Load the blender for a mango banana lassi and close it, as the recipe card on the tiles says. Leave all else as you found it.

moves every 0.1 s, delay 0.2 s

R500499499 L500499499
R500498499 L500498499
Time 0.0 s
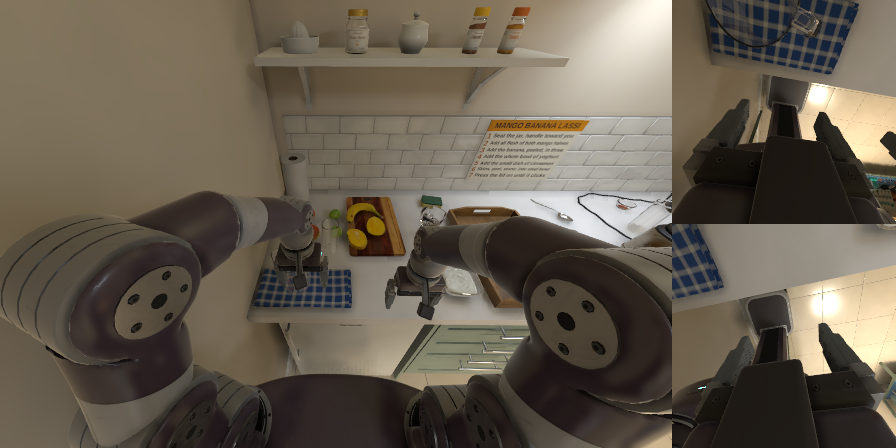C543 R546637320500600501600500498094e547536266 L479629331500600501600500498094e458537274 E501544

R500495500e500495500 L500495499e500495500
R499490500e500490501 L500490500e500490501
R499485499e500485501 L500485500e500485501
R500481499e500481500 L499481499e500481500
R500477499e500479499 L499477499e500479499
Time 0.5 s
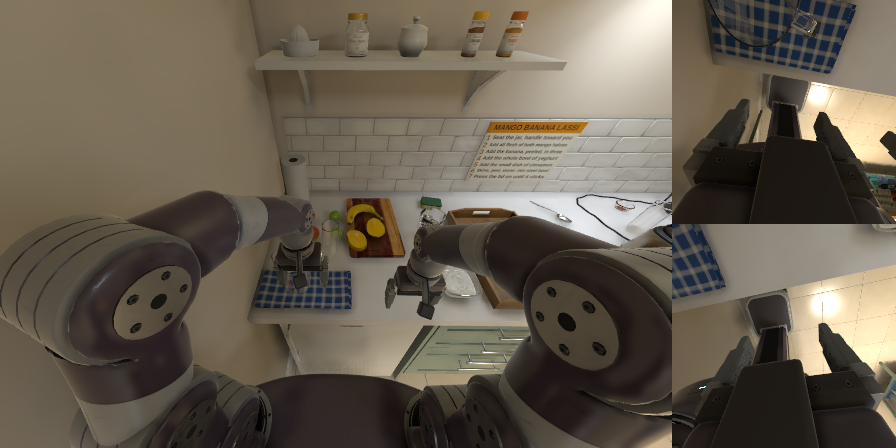C543 R546636320500600501600500498094e547537266 L479629331500600500600500498094e458538273 E501544

R500473499e500478497 L500474499e499479498
R500475499e500479497 L500475499e499479498
R500479500e500480499 L500478499e500479500
R500480500e500480500 L500480500e500480500
R500480500e500480501 L500481500e500481501
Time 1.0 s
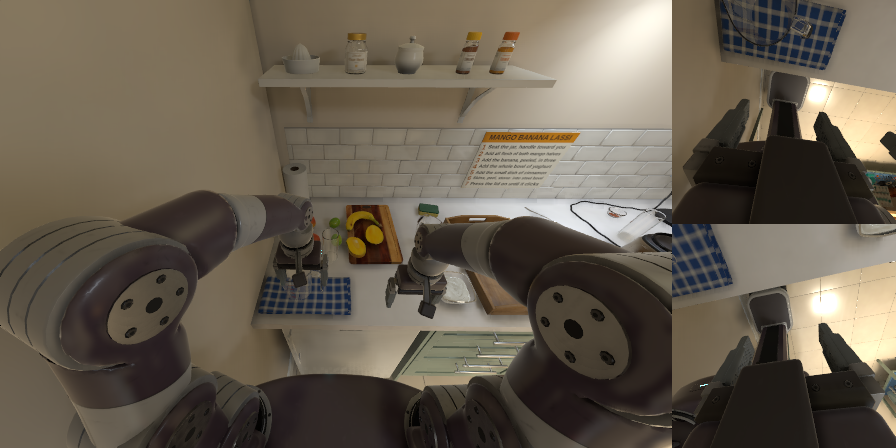C543 R546635319500600501600500498094e547537265 L479627331500600501600500498094e458538273 E501544

R499480499e500480500 L500480499e500480500
R499478499e500480499 L500478499e500479500
R500479499e500480500 L499480499e500480500
R500481499e500480502 L499481499e500481501
R500480500e500480501 L500479499e500480500
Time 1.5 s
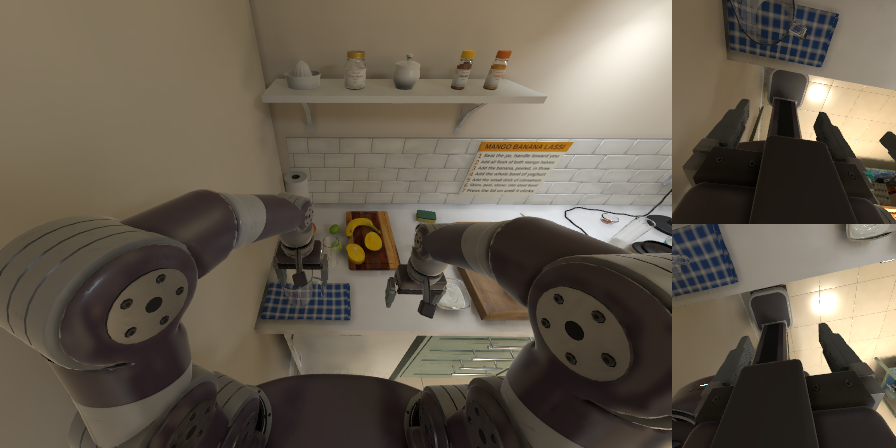C543 R546635319500600501600500498094e547537264 L479627331500600500600500498094e458538273 E501544

R500480500e500480501 L500480500e500479500
R500480499e500480500 L500480499e500480501
R500478499e500479499 L500478499e500480500
R499478499e500480500 L500478499e500480500
R499479499e500480500 L500479499e500480500
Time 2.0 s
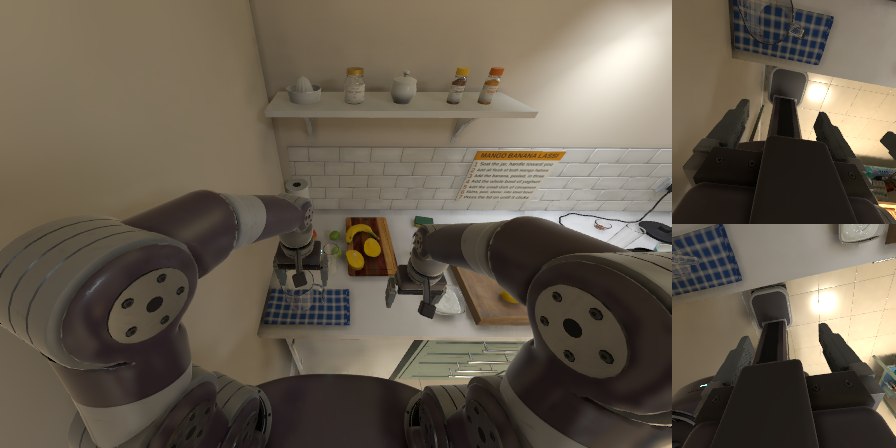C543 R546635319500600501600500498094e547537265 L479627330500600500600500498094e458538273 E501544

R500480500e500480501 L500480499e500480500
R500480500e500480500 L499480500e500480500
R500481500e500480501 L499481500e500480501
R500480499e500480500 L500481499e500480501
R500479499e500480500 L500480499e500480500
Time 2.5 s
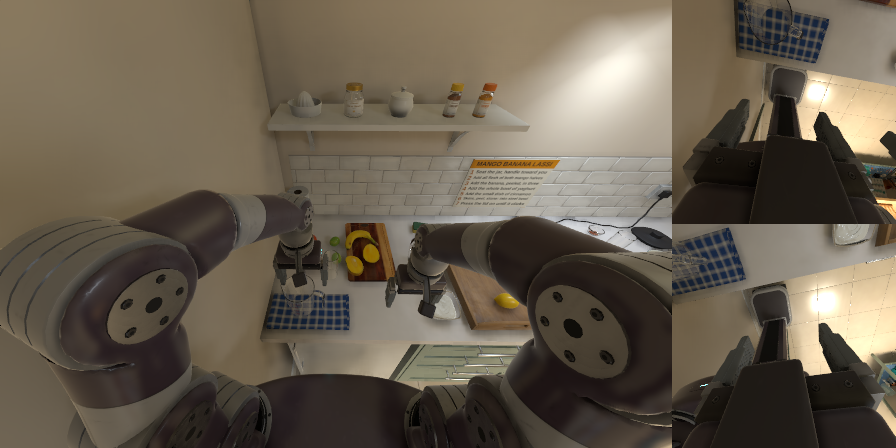C543 R546635320500600501600500498094e547536265 L479627331500600500600500498094e458537273 E501544

R500480499e500480500 L500480499e500480500
R499483499e500480502 L500482499e500480501
R499487499e500482504 L500487499e501482503
R500492499e500489503 L499492500e501489502
hold
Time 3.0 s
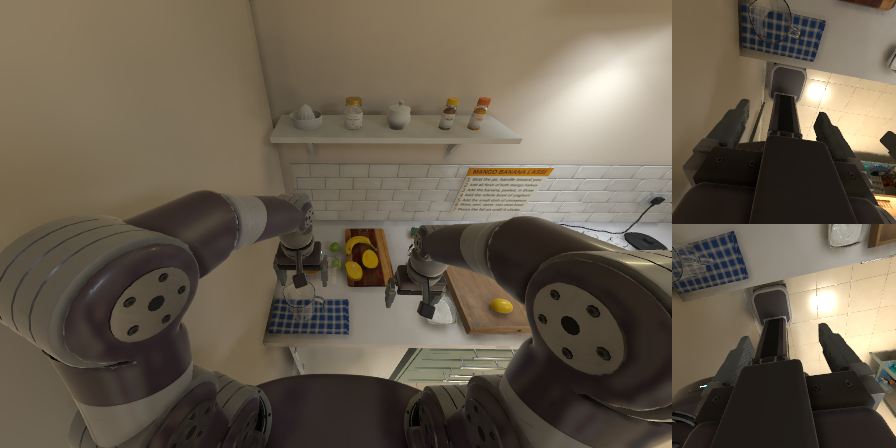C543 R546636320500600501600500498094e547537265 L479628331500600500600500498094e458538273 E501544

hold
L500498499
hold
hold
E497499
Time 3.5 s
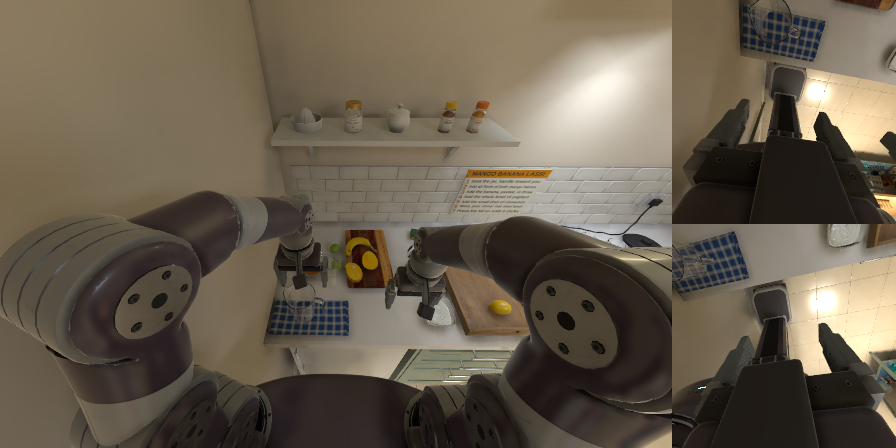C543 R546637319500600501600500498094e547536266 L479629331500600500600500498094e458537273 E501544

E481496
E453490
E419483
E388477
E368473
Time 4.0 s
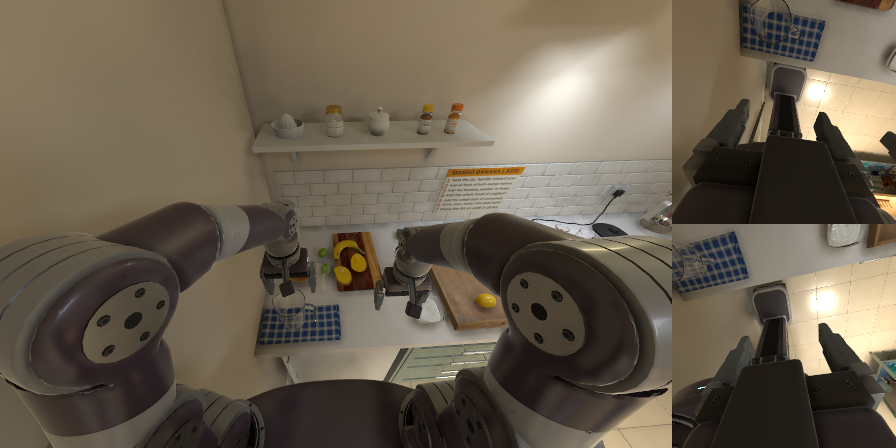C541 R531637325500600501599500514094e541536273 L462630325500600500599500514094e451538266 E492542

E361472
E369473
E389477
E421484
hold
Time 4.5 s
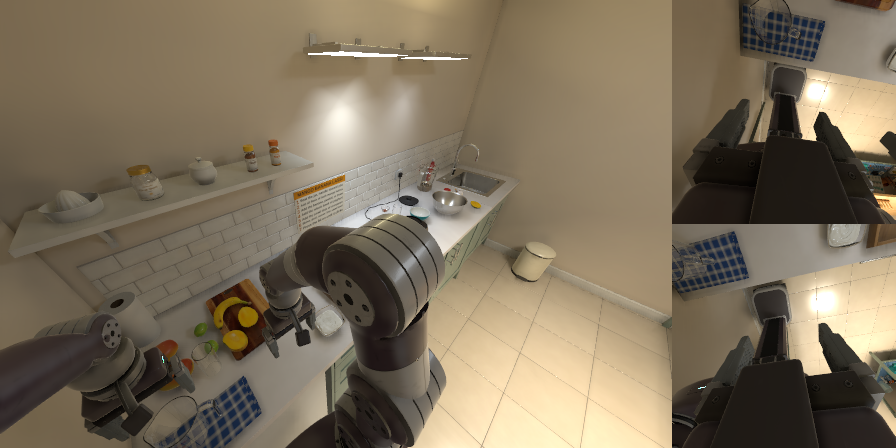C533 R467640324500600501571500571094e506539288 L412632282500600500570500571094e439541228 E455534

hold
hold
hold
hold
hold
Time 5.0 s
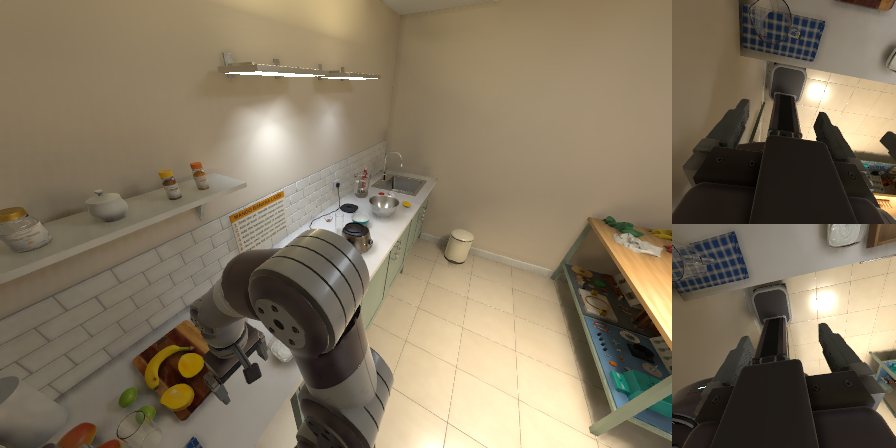C531 R448641314500600500554500584094e494540287 L403633263500600500554500584094e441542215 E443532

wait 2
B500497500
B500492500
R501499501 B500487500
B500483500
B499478500
B499473500
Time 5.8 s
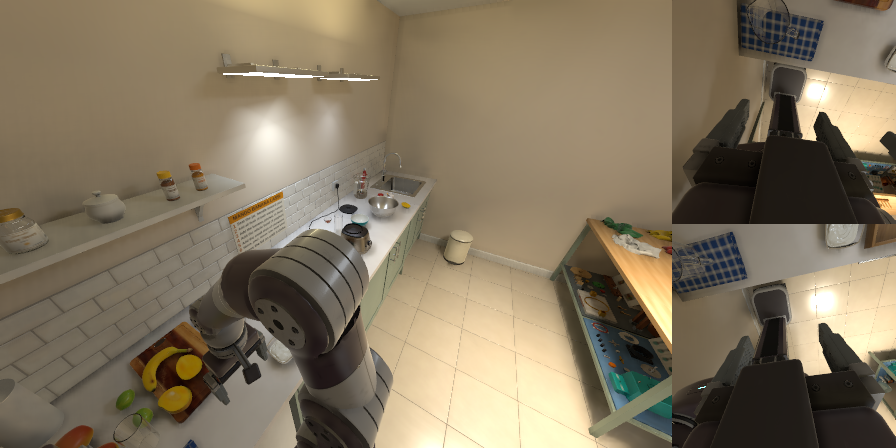C531 R448641315500600501554499584094e495540289 L403633263500600501554500584094e442542216 E443532

B499470500
B500466500
B500461500
B499457500
B499454500
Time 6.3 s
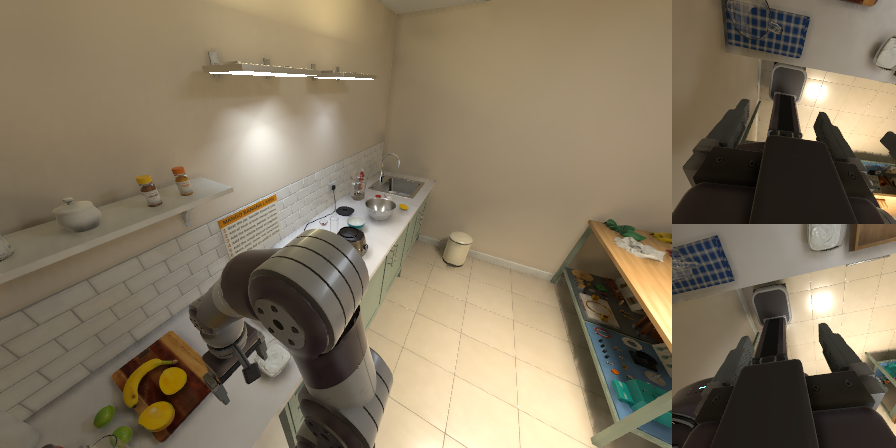C531 R447641315500600501554500584094e494540288 L403633263500600500554500584094e441542216 E443532

B499450500
B499447500
B499443500
B499441500
B499439500
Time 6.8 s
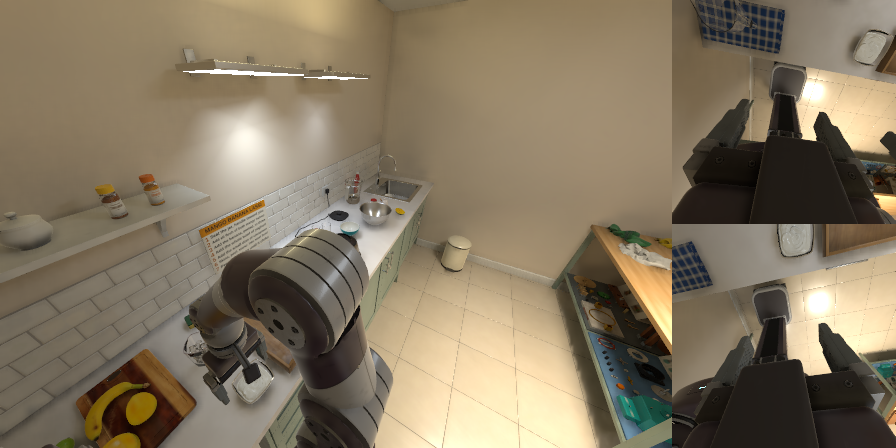C531 R448641315500600501554500584094e496540291 L403633263500600500554500584094e443542219 E443532

B499437500
B499435500
B499433500
B498431500
B498430500
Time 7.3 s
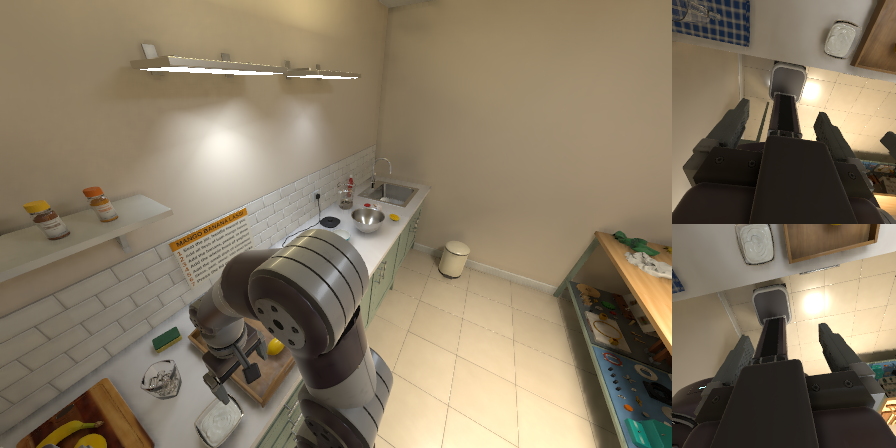C531 R447641314500600500554500584094e494540288 L403633263500600500554500584094e441542215 E443532

B499428500
B499428500
B498428500
B498428500
B499429500
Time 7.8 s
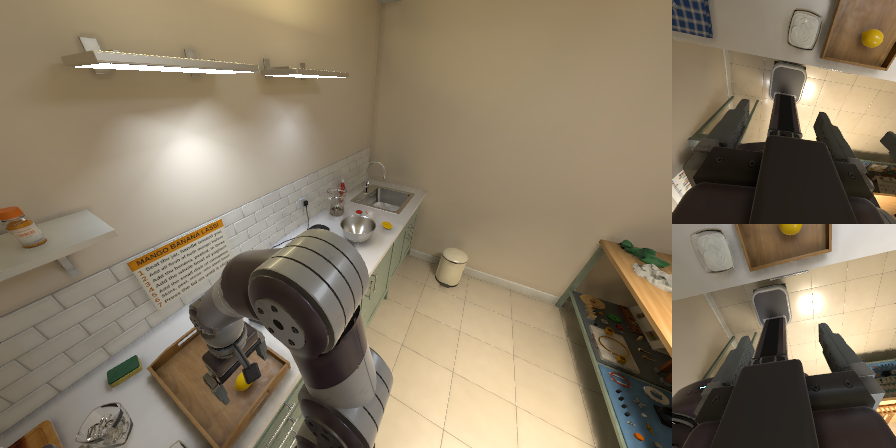C531 R447641314500600500554500584094e496540291 L403633263500600500554500584094e443542218 E443532

B499430500
B499431500
B499432500
B499433500
B499435500
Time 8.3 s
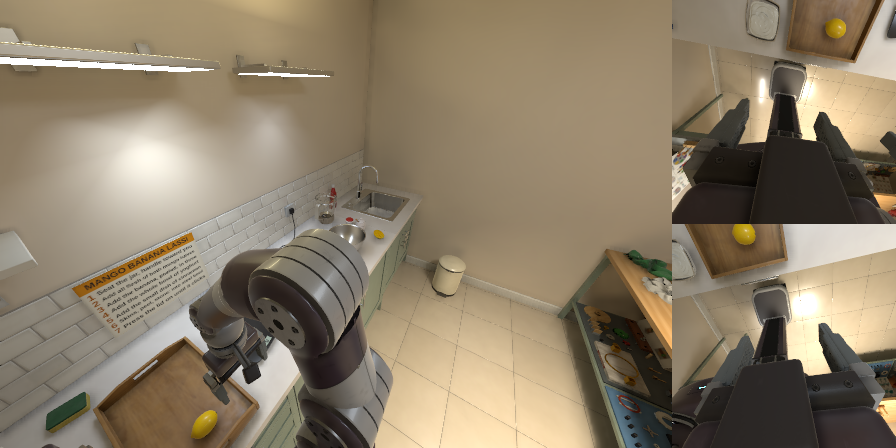C531 R447641314500600500554500584094e494540287 L403633262500600500554500584094e441542215 E443532

B499437500
B498440499
B498442500
B499445500
B499448500
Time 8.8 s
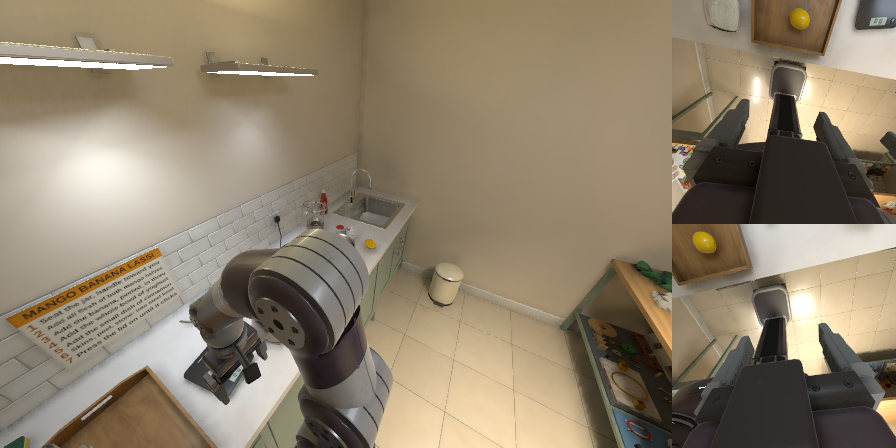C531 R447641314500600500554500584094e494540287 L403633262500600500554500584094e441542215 E443532

B499451500
B500456500
B500459500
B499463500
B499467500
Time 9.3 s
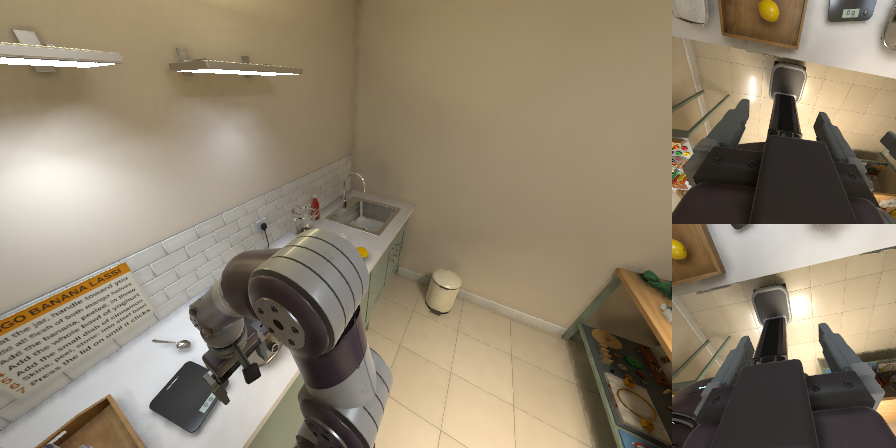C531 R447641314499600500554500584094e493540287 L403633262500600500554500584094e440541214 E443532

B500471500
B500475500
B499481500
L499500498 B499485500
B500489500
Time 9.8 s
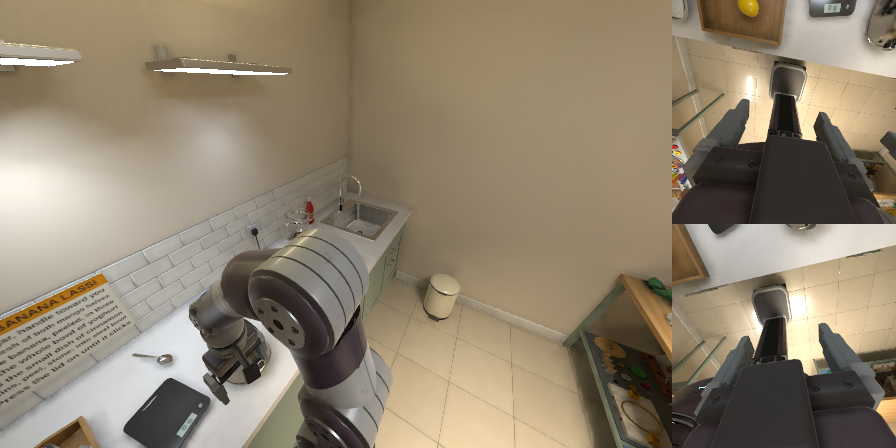C531 R447641314499600500554500584094e493540287 L403633262500600500554500584094e440542215 E443532

B500494500
B500498500
B500497500
B500492500
B500487500
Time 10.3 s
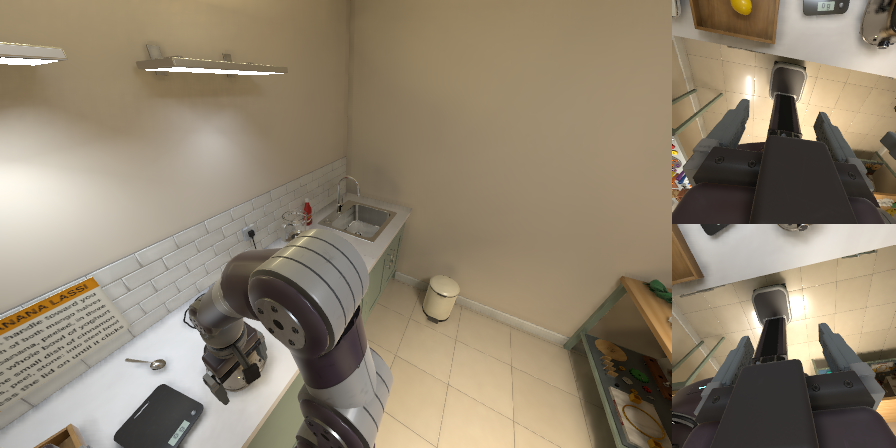C531 R447641314499600500554500584094e494540287 L403633262500600500554500584094e440542215 E443532

B500483500
B499478501
B499474501
B500470500
B500465500
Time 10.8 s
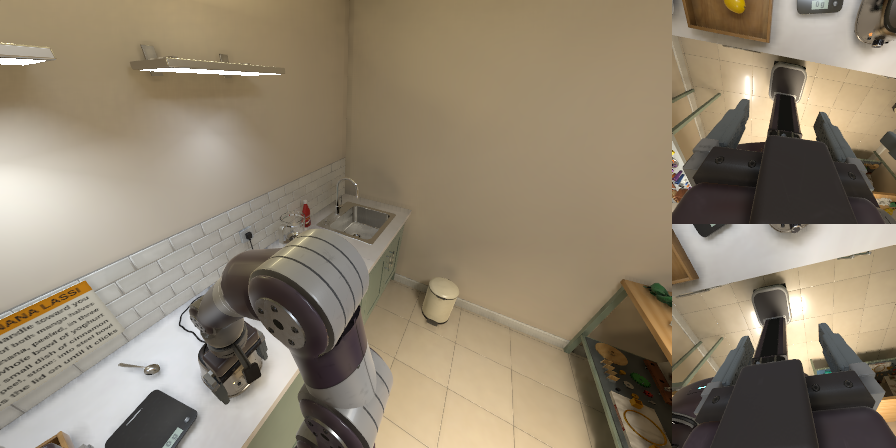C531 R448641315500600501554500584094e495540289 L403633263500600500554500584094e442542217 E443532

B499461501
B499457501
B499454501
B499450501
B499447501
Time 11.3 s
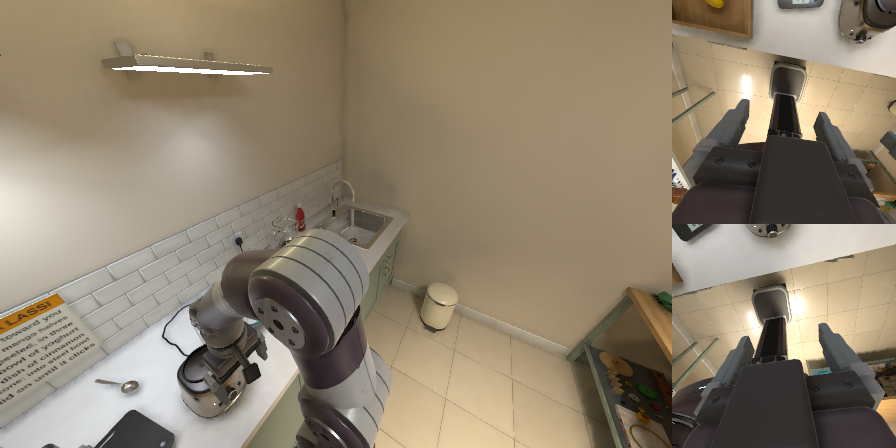C531 R448641315500600501554500584094e496540290 L403633263500600500554500584094e443542218 E443532

B499444501
B499441501
B499438501
B499436502
B499434502
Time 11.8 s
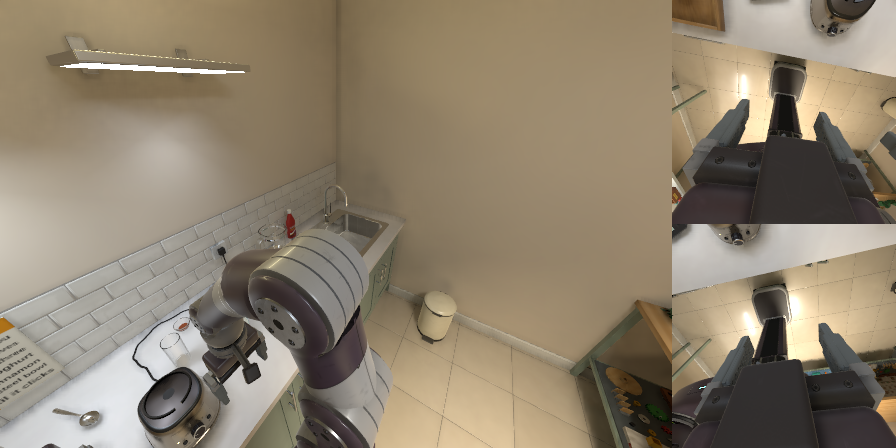C531 R448641315500600501554500584094e494540288 L403633263500600500554500584094e441542216 E443532

B499434501
B499432501
B499429501
B499429501
B499429502
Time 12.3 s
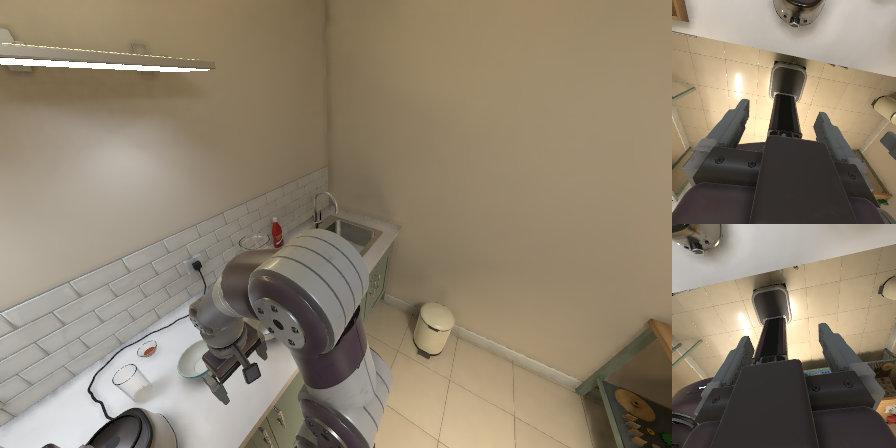C531 R447641314500600501554500584094e494540288 L403633263500600500554500584094e441542215 E443532

B499429502
B498429501
B498429501
B499430501
B499432502
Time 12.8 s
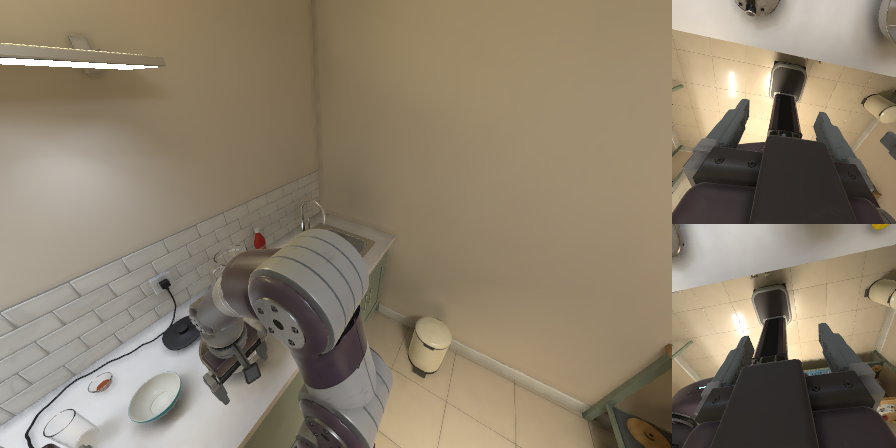C531 R447641314500600500554500584094e494540287 L403633263500600500554500584094e441542215 E443532

B499432502
B499434501
B499436501
B499439501
B499440501
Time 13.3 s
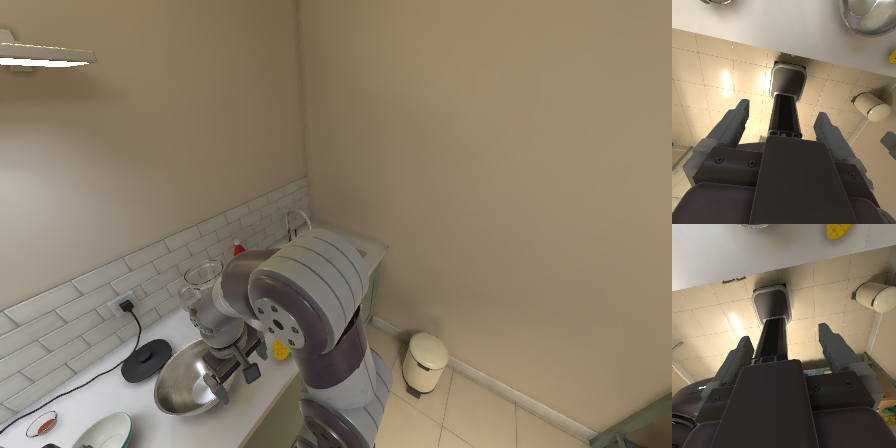C531 R447641314500600500554500584094e494540287 L403633263500600500554500584094e441542215 E443532

B499443501
B499446501
B499449501
B499453501
B499456501
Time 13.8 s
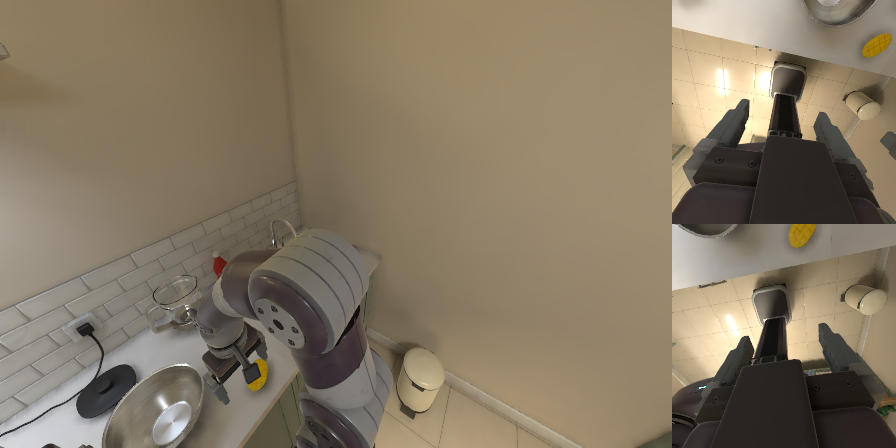C531 R447641314499600500554500584094e495540289 L403633262500600500554500584094e442542217 E443532

B499461501
B500465501
B500469501
B499473500
B499478500
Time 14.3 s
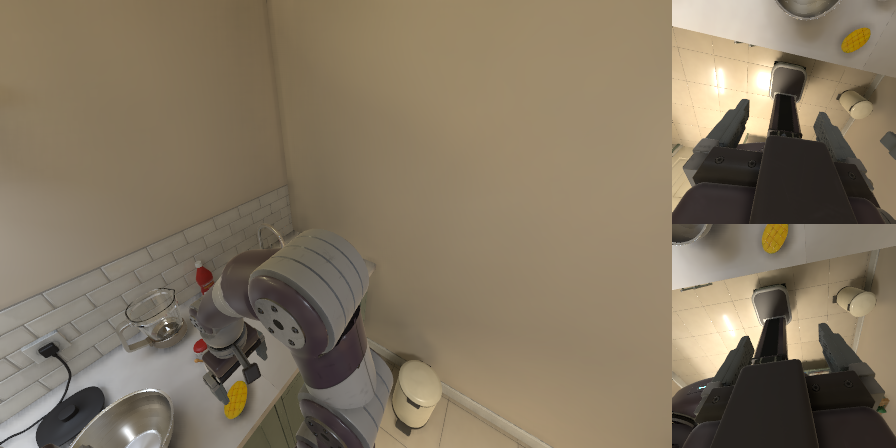C531 R447641314499600500554500584094e493540287 L403633262500600500554500584094e440542214 E443532

B500482500
B500486501
B500491501
B500496500
hold
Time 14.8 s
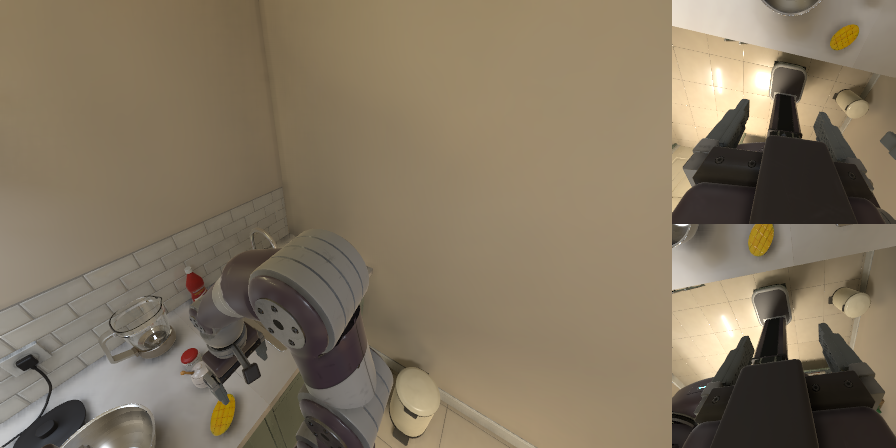C531 R447641314499600500554500584094e493540287 L403633262500600500554500584094e440542215 E443532

hold
hold
hold
hold
hold
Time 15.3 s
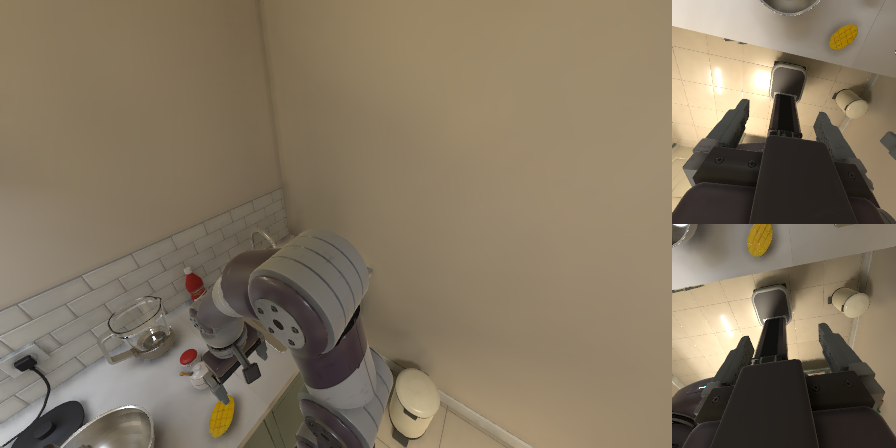C531 R448641314500600501554500584094e494540288 L403633263500600500554500584094e441542216 E443532

E511502
E536508
E569515
E601522
E623527
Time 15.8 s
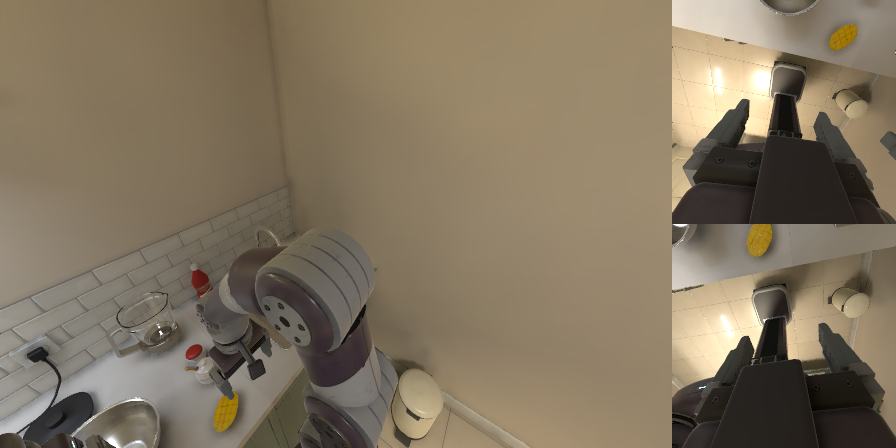C532 R452641317500600500558500581094e497540288 L405633267500600500558500582094e440541218 E446532

E631529
E623528
E600523
E565515
hold
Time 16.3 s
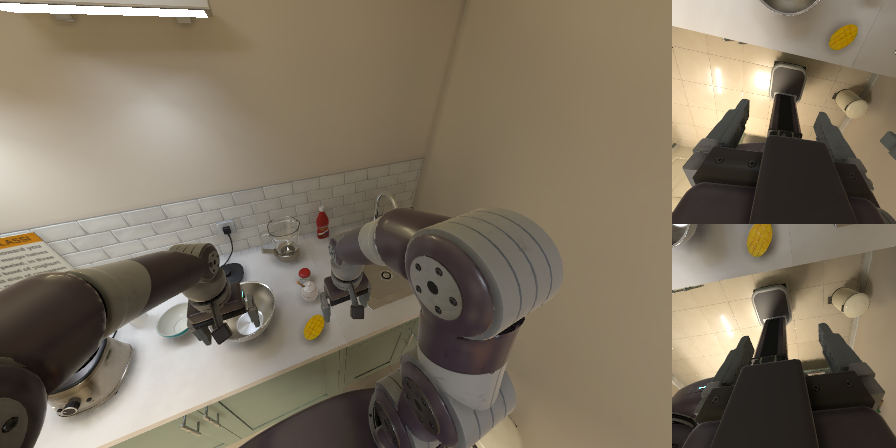C540 R512638329500600501595500532094e532537279 L445630316500600500595500532094e445538256 E481540

hold
hold
hold
hold
hold
